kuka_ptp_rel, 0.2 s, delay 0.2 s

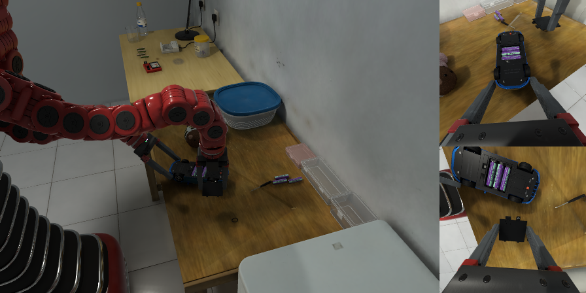R joints -33 16 29 11 -140 35 -78, 630 -208 86, -1 6 -100, 96 -28 -3, 60. L joints -17 -3 -13 30 -8 -22 154, 537 -45 45, 64 -35 -68, -48 -88 0, 78. Torso joints 670. Camera 460 -881 776, 22 76 -62, 96 -29 -2

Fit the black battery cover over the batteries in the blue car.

R: PTP_REL {A1 -1.06, A2 0.30, A3 -0.26, A4 -0.24, A5 -0.53, A6 0.28, A7 -7.18}
R: GRIP(50.4)
L: GRIP(70.0)
